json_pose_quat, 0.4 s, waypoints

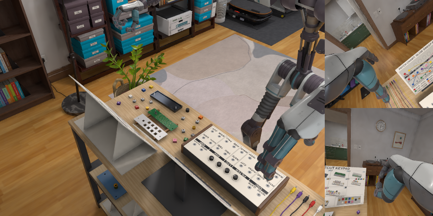R 715 -497 352, 49 36 -79, 87 -24 43, 6, tips 25 39 133, 27 77 135, 8 55 93. L 770 487 482, 0 0 -100, -100 0 0, 119, tips 22 14 152, 30 -130 154, 6 -130 154. Base. Camera 1186 668 936, -38 -65 -66, -86 52 -1
{"right": {"position": [0.715, -0.497, 0.352], "rotation": [0.026, 0.719, 0.616, 0.320], "gripper": 0.006, "thumb": [0.025, 0.039, 0.133], "index": [0.027, 0.077, 0.135], "middle": [0.008, 0.055, 0.093]}, "left": {"position": [0.770, 0.487, 0.482], "rotation": [0.000, 0.707, -0.707, 0.000], "gripper": 0.119, "thumb": [0.022, 0.014, 0.152], "index": [0.030, -0.130, 0.154], "middle": [0.006, -0.130, 0.154]}, "base": [0.000, 0.000, 0.000]}

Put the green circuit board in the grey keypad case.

{"right": {"position": [0.734, -0.423, 0.228], "rotation": [-0.008, 0.637, 0.755, 0.157], "thumb": [0.024, 0.039, 0.132], "index": [0.026, 0.077, 0.135], "middle": [0.008, 0.054, 0.093]}, "left": {"position": [0.771, 0.487, 0.483]}}
